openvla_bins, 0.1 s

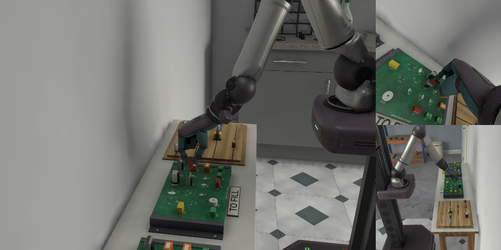R 10 94 1039, -4 91 41, -99 -10 13, 0, tips 15 37 124, 16 58 125, 7 45 63, -10 42 56, -22 42 51. Base. Camera 586, -1 -92 -39

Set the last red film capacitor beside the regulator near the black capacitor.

127 136 127 128 128 128 0 128 128 128 128 128 128 128 128 128 128 128 128 128 128 128 128 128 128
